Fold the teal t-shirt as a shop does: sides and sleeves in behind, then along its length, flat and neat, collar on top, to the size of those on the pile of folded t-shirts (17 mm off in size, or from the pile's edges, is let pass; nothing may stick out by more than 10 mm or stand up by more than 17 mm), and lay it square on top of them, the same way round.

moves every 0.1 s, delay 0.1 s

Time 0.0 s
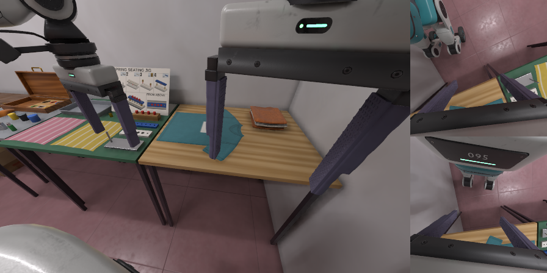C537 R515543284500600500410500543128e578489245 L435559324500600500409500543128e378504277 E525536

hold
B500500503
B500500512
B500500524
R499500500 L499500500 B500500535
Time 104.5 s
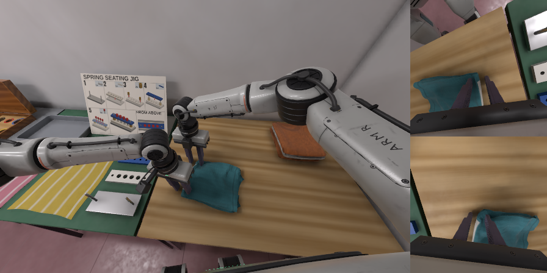C546 R486632334510599491594488469037e541537309 L475632304514599501406513531037e395555281 E493546

hold
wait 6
R501502500500500499496 L500502499500500500496
R502502499500500498492 L501502499499500499492
R502502499499500498500 L501502499499500498500
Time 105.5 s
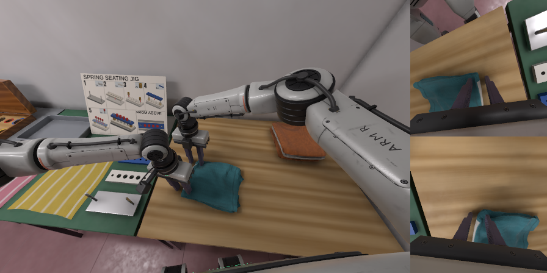C546 R486632334511599491594486470037e540537308 L475632304514599501406513531037e394555281 E493546

R502502499499500498493 L502502499499500498488
R502502499 L502502499499500498500
R502502499500500499496 L502501499499500498484
R503502499 L502501499
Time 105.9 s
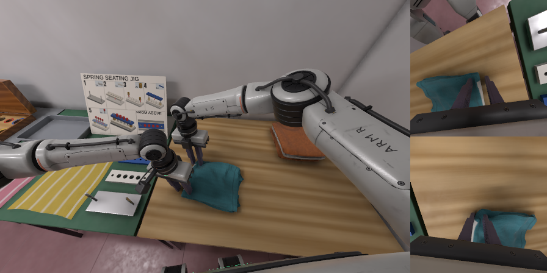C546 R487632334514599490594484470021e539537308 L476632304518598500406517530037e393556280 E493546

R502502499500500499496 L502501499500500500480
R503502499500500500500 L502501499500500501500
R503502499500500502495 L501501499500500503495
R503502499501500504500e511493502 L502501499501500504500
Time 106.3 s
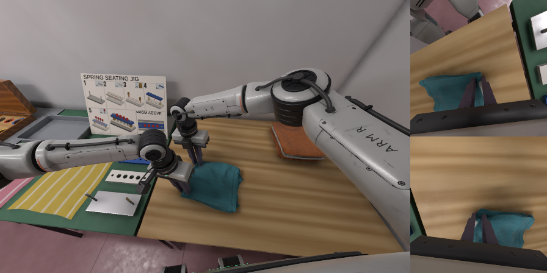C546 R488632333514598490594483470013e541537309 L477632303518598500406517530014e395556281 E493546

R503502499501500504496 L502501499502500504495
R504502499501500504500 L502501499501500504500
R503502499501500504495 L502502499501500505495
R503502499501500503500 L502502499501500504495
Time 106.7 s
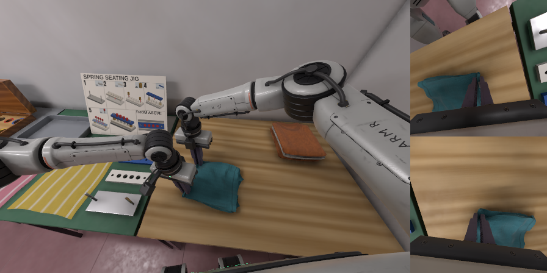C546 R489632333508599492595490469003e546534309 L478632303512599502405511531006e398555283 E493546

R502502500501500503500 L500503500501500503500
L500503500500500502500
R501502500500500501500
L500502500500500501500
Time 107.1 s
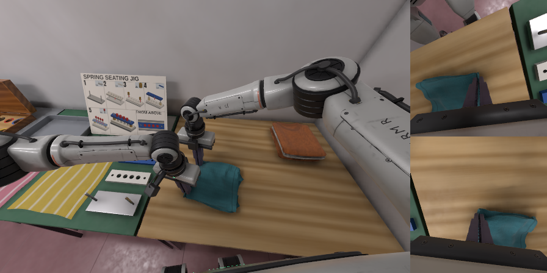C546 R489631333505600493595494469003e548533310 L478631303508600503405507531006e400554285 E493546

hold
hold
hold
R502498500 L500498500
R503493500500500501500 L501493499500500501500
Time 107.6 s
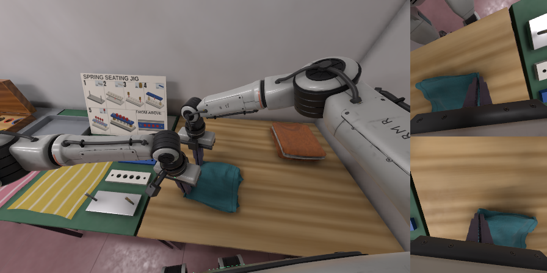C546 R489631333504600493595494470003e549533309 L478631303508600503405506531006e400554285 E493546

R503489500501500502500 L502489499500500502500
R502486499501500502500 L503486499501500502500
R503484500501500502500 L503484499501500502500
R503483499500500502500 L503482499500500502500
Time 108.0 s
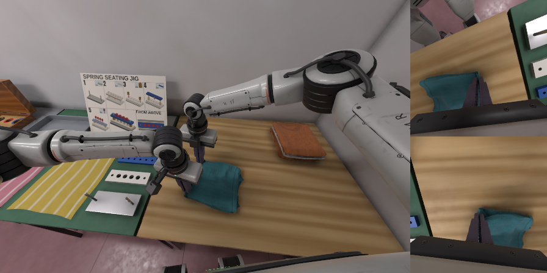C546 R490626332502600494595497470003e553528309 L479626303505600504405504531006e402551286 E493546

R503481499500501502500 L503481498500500503500e506487505
R503480499501500502500 L504480498501500503500e509483506
R505479499501500502500 L505479498501500503500e510485506
R505479498501500503500 L505478498500500503500
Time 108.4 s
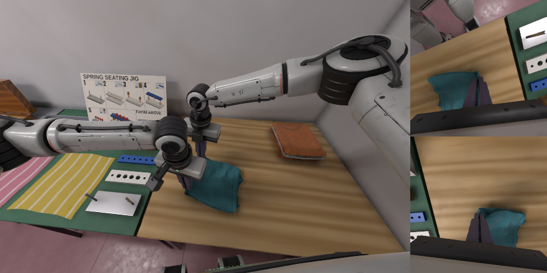C546 R491617332498600495595500469003e559523308 L481617302501600505405500531006e406544289 E493546

R506477498500500503500 L506477498500500503500
R506475498500500503500 L507475498501500503500
R507475498501500503500 L508474497501500503500
R507474498501500503500 L508473497501500503500
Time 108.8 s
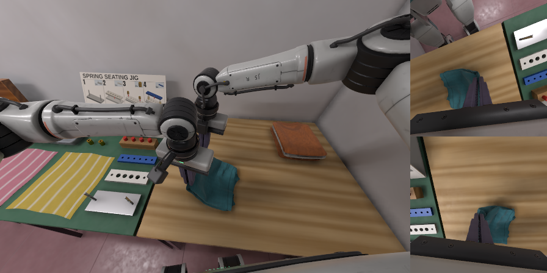C546 R494606331494600496595505469003e566517306 L484606301497600507405495531006e412537291 E493546

R506474498501500503500 L507473497501500503500
R506474498501500503500 L506474498501500503500
R505473499501500503500 L506473499501500504500
R505473500501500504500e514487493 L505472499501500505500e516477501
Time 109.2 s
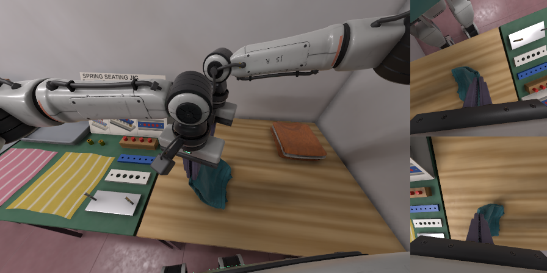C546 R497595330489599498595510469003e573512303 L487594300492599508405490531006e418530292 E493546

R505472501501501504500 L504472500501501505500e514467498
R504472501502501505500 L504472501502501505500e514466496
R504474501502501505500 L503472502502501505500e514468494
R504475502502502505500 L503474502502502505500e514468492
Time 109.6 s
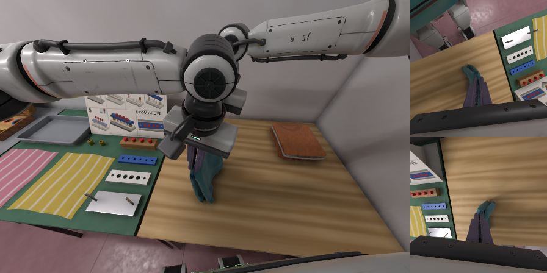C546 R499583331482598501593518469003e580508299 L489582300485598511407483531006e424517290 E493546

R503478503502502506500 L501479503502502506500e513469490
R502482505502503506500 L500482505502503506500e514473490
R503486509502504507500 L498485511502504507500e513480492
R502487514503506507500 L496487516503506508500e513483493
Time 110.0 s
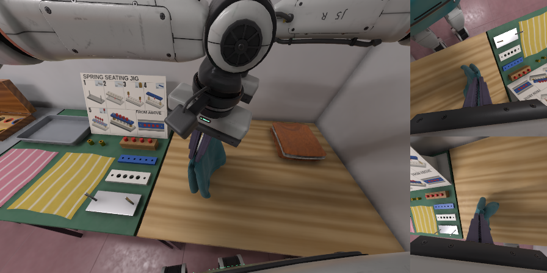C546 R500574332473596504590527466003e587507296 L489573302477596514410473534006e430505287 E493546

R502489519504507508500 L495489522504507508500e512483492
R503490523505509508500 L494490527504508508500e510488494
R503491526505510509500 L493491530505510508500e509495497
R502492527505510509500 L492492532505510508500e507497499
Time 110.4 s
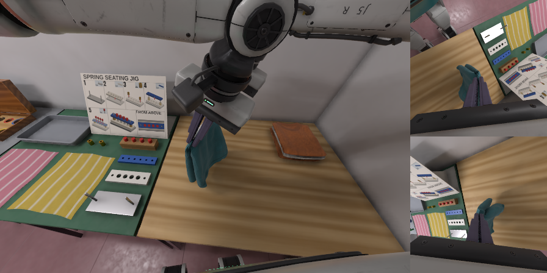C546 R501569341463592514582539457003e592509294 L486568313468592522418461542005e435501284 E493546

R502493527505510508500 L492492532505510508500
R502493526505510507500 L493493531506510508500
R501493523505509507500 L493494529506509507500
R500493521506508507500 L494493527505509507500
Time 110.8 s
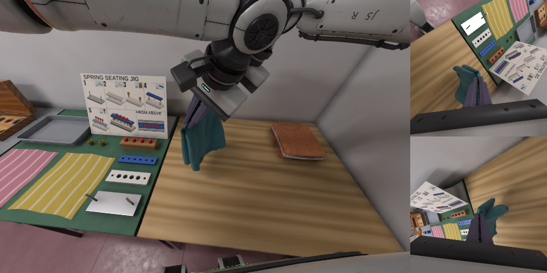C546 R502566352455586526569551449003e595510293 L483566326461586534431448550005e437500284 E493546

R500494519506508506500 L494494525505508506500
R501495518505508505500 L494494523505507505500
R500495518505507505500 L494494523505507505500
R499495518505507505500 L494495522505507505500
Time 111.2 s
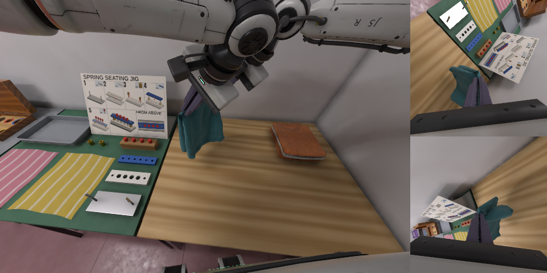C546 R502564361452579538558561446003e596511292 L480563337459579545441439554005e437500284 E493546

R499495517505507505500 L494496521505507505500e498497498
R499495515505506504500 L494496520505506505500e498497498
R499496514504506504500 L495496519505506504500e497499499
R499497514504505503500 L495496518504506503500e496499499
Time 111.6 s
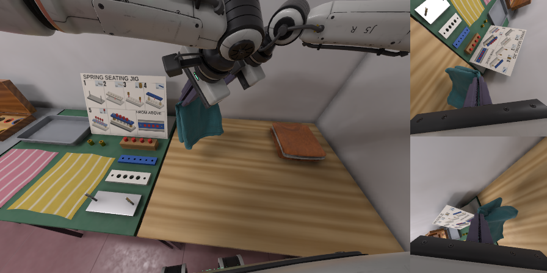C546 R502562368451573548548569446003e596511292 L478561347458573554451431554005e436500284 E493546

R499497513504505503500 L495497517504505503500
R499496512504505503500 L495497516504505503500
R499497510503505503500 L496498514503505503500
R499498509503504502500 L496498513503504502500e494505503
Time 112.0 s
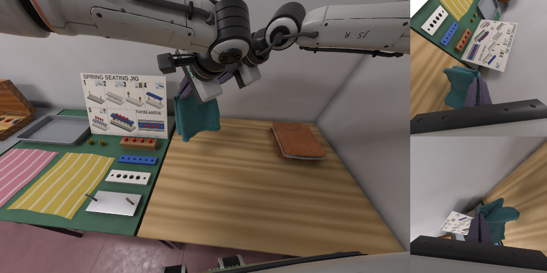C546 R501560373451568555541574446003e595511293 L476559354460568562459426554005e435500284 E493546

R499498509503503502500 L496498511503503502500e494506503
R499498508503503502500e497496500 L497499509502503502500
L499499506
hold
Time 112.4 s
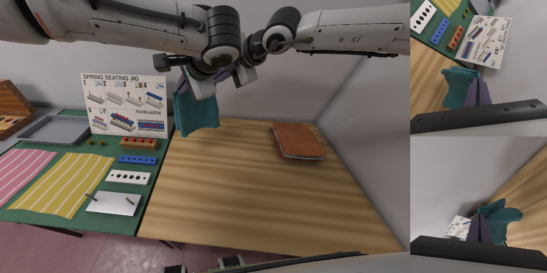C546 R501560377452564560536577447003e594510293 L474559358461565566463424553005e433502285 E493546

hold
hold
hold
hold
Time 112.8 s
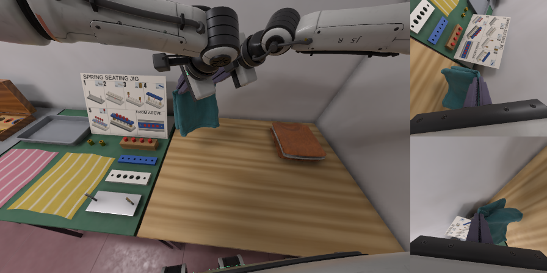C546 R501560377452564560536577447003e594510293 L474559359461565566463424553005e433502285 E493546

R500500501
hold
hold
hold
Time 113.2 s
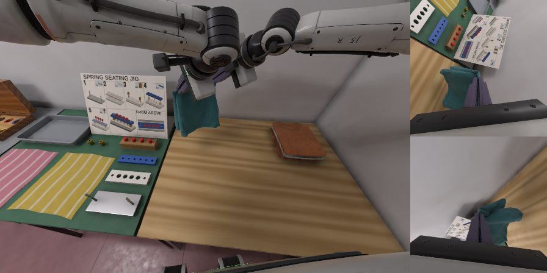C546 R501560377452564560536577447003e594510293 L474559359461565566463424553005e433502285 E493546

hold
hold
hold
hold
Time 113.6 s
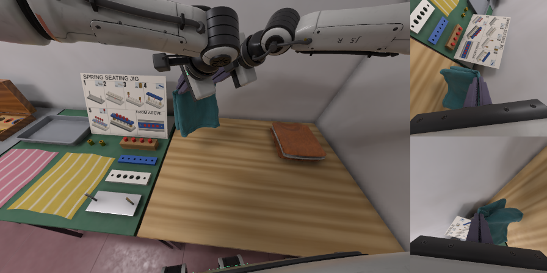C546 R501560377452564560536577447003e594510293 L474559359461565566463424553005e433502285 E493546

hold
R500500500
hold
hold
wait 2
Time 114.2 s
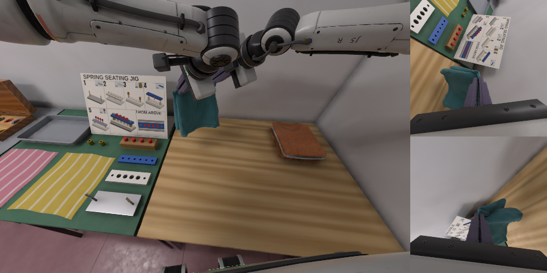C546 R500560377452564560536577447003e594510293 L474559359461565566463424553005e433502285 E493546

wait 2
Re502507502
R500500500e505519505
Re506526507
Re505530508
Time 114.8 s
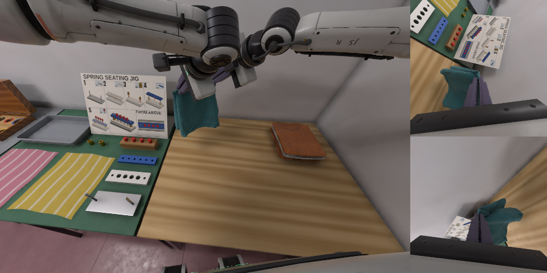C546 R500560377452564560537577447003e596516295 L474559359461565566463424553005e433501285 E493546

Re503531508
Re501530507
Re500531506
Re497529506
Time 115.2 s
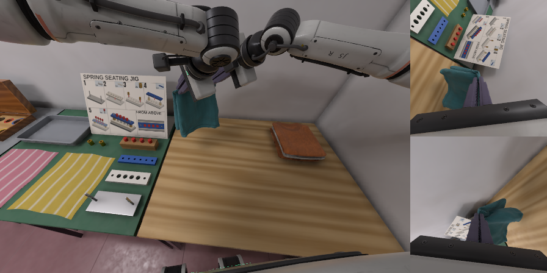C546 R500560377452564560536577447003e596530298 L474559359461565566463424553005e433502285 E493546

Re495530506
Re493530506
Re491530505 Le500503500
Re488531505
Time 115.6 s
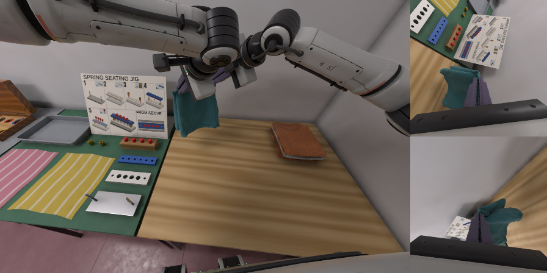C546 R501559377452564560537577447003e593542300 L474558359461565565463424553005e433502285 E493546

Re486530504
Re485530503
Re481530503
Re478529503
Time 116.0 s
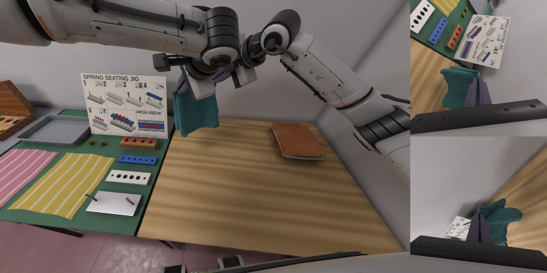C546 R501560377452564560536577447003e587556302 L474559359461565565463424553005e433502285 E493546

Re476527502
Re474526501
Re471525500
Re468523499
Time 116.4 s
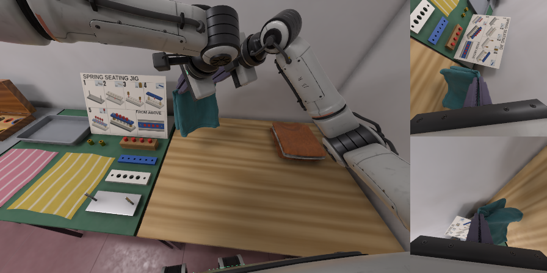C546 R501560377452564560536577447003e575568302 L474558359461565566463424553005e433502285 E493546

Re470519498
hold
hold
hold
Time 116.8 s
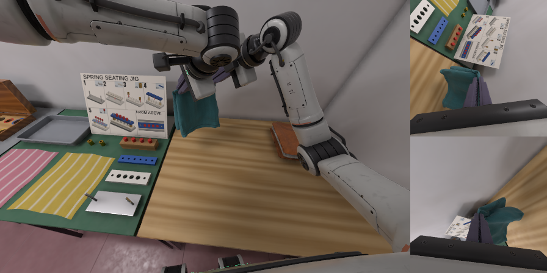C546 R501560377452564560536577447003e568573301 L474559359461565566463424553005e433502285 E493546

hold
hold
hold
hold
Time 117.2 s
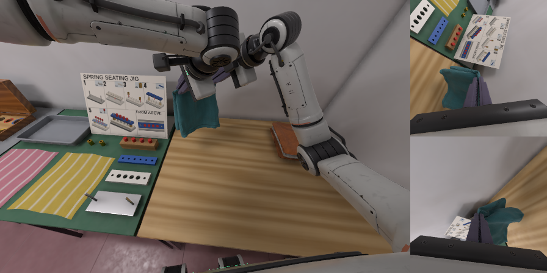C546 R500560377452564560536577447003e568573301 L474559359461565566463424553005e433502285 E493546

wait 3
B500500495
B500500485
R501500500 B500500472
R502500500 B500500460
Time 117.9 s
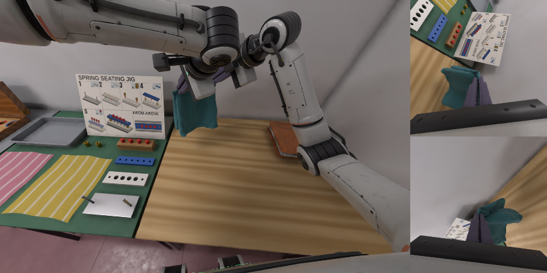C546 R501560377452564560536577447003e568573301 L474559359461565566463424553005e433502285 E493546

R502500500 L502500500 B500500450
R502500500 L502500500501501500500 B500500441
B500500434
B500500429
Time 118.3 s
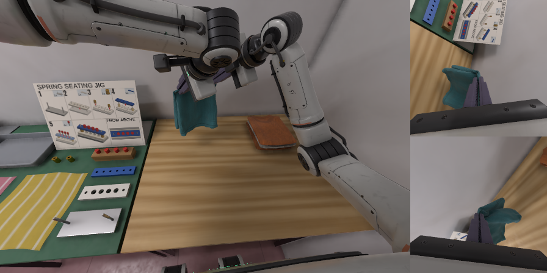C546 R501560377452564560536577447003e568573301 L475559359461564566464423553005e433502285 E493546

B500500425
B500500424
R501500500500501500500 B500500426
B500500429
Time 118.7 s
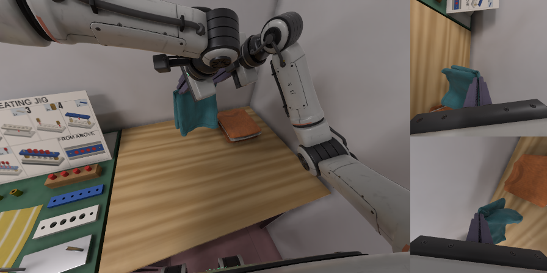C546 R501560377452564560536577447003e568573301 L475559359461564566464423553005e433502285 E493546

B500500434
R499500500 B500500441
B500500451
B500500461
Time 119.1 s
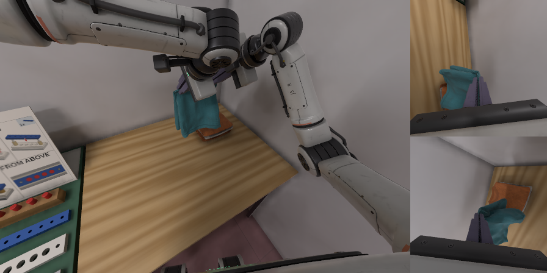C546 R501560377452564560536577447003e568573301 L475559359461564566464423553005e433502285 E493546

R499499500 L499500500 B500500473
B500500485
R498500500500500499500 L498500499
hold
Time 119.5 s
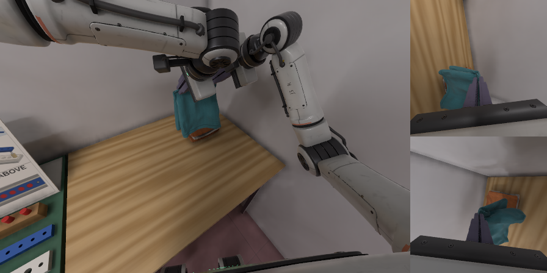C546 R501560377453564560536577447003e568573301 L474559359461564566464423553005e432502285 E493546

hold
hold
hold
R500500500
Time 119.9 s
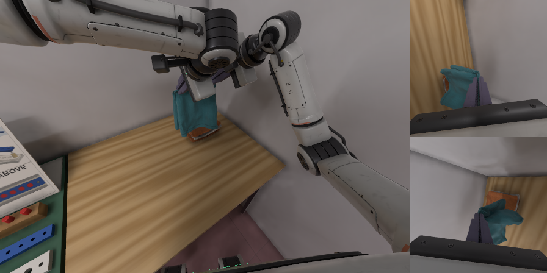C546 R501560377453564560537577447003e568573302 L474559359461564566464423553005e432502285 E493546

hold
hold
hold
hold
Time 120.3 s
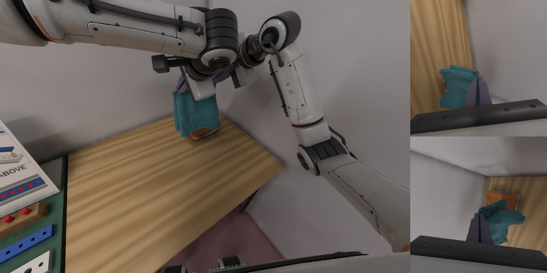C546 R501560377453564560537577447003e568573302 L474559359461564566464423553005e432502285 E493546

hold
hold
hold
hold
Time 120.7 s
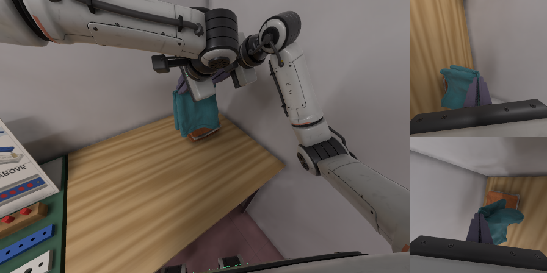C546 R501560377453564560537577447003e568573302 L474559359461564566464423553005e432502285 E493546

hold
hold
hold
hold
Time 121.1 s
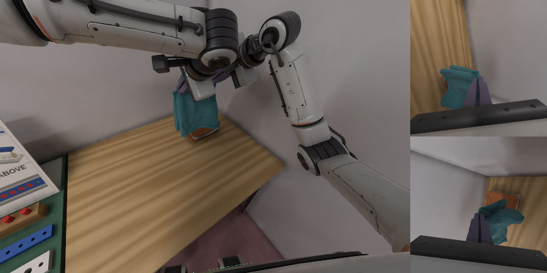C546 R501560377453564560537577447003e568573302 L474559359461564566464423553005e432502285 E493546

hold
hold
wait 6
B500500501
B500500507
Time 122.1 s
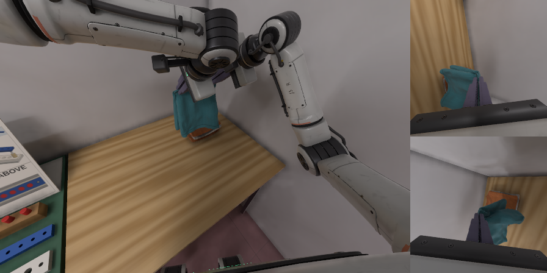C546 R501560377453564560537577447003e568573302 L474559359461564566464423553005e432502285 E493546

B500500520
R499500500 L499500500 B500500536
R498500500 L498500500 B500500550
R498500500 B500500561
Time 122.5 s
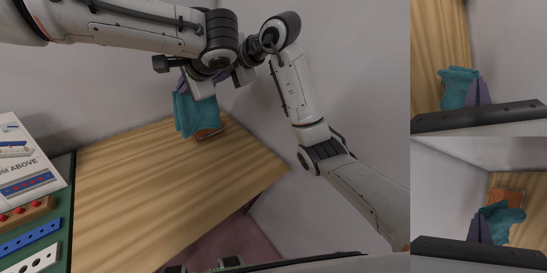C546 R500560377453564560537577447003e566573303 L474559359461564566464423553005e430502283 E493546

B500500567
R499500500 L499500499 B500500569
B500500568
B500500564
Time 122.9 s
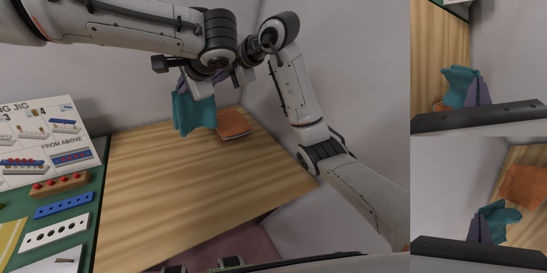C546 R500560377453564560537576447003e565573303 L474559358462564566464423553005e430502283 E493546

B500500555
R501499500 B500500543
L501499500 B500500528
R502500500500500500490 B500500513
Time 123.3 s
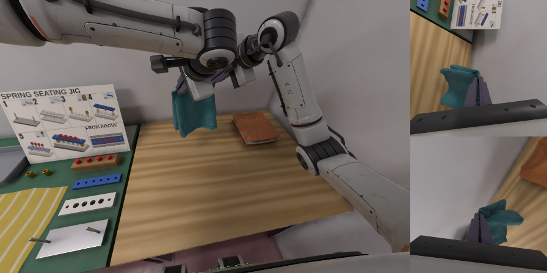C546 R500560377453564560537576447003e567573302 L474559358462564566464423553005e431502284 E493546

R503500500 L502500500
hold
hold
hold
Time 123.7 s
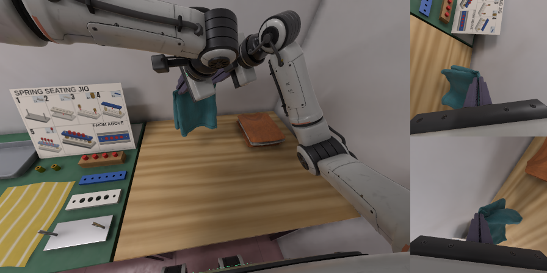C546 R501560377453564560537576447003e568573302 L474559359461564566464423553005e432502285 E493546

hold
hold
hold
hold
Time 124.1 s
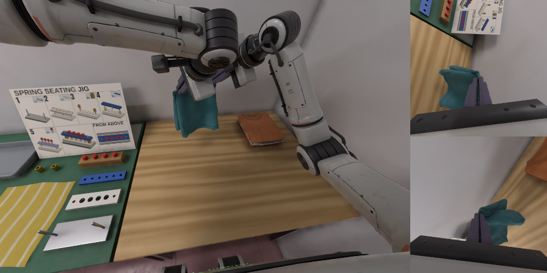C546 R501560377453564560537576447003e568573302 L474559359461564566464423553005e432502285 E493546

hold
hold
hold
hold
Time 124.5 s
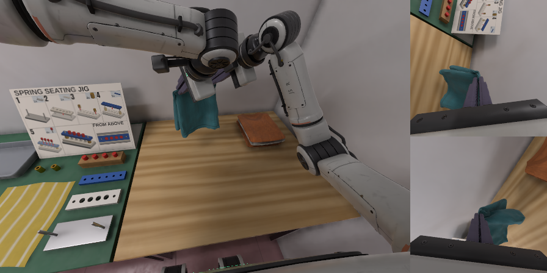C546 R501560377453564560537576447003e568573302 L474559359461564566464423553005e432502285 E493546

hold
Re508495501
Re521488501
Re528480502
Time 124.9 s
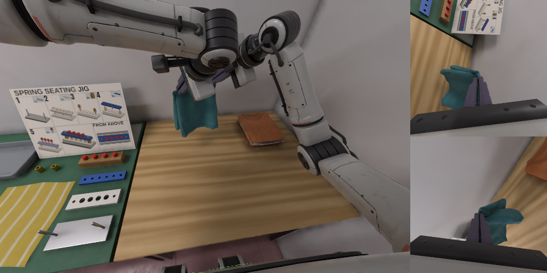C546 R501560377453564561537576447003e572570302 L474559359461564566464423553005e432502285 E493546

Re530476501
Re528474500
Re525473499
Re523472498
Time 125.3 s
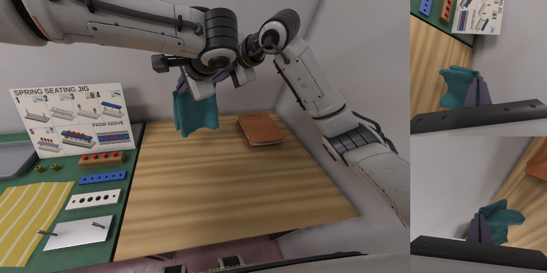C546 R501560377453564561537576447003e584559302 L474559359461564566464423553005e432502285 E493546

Re519472498
Re518470497
Re516470496
Re513469496
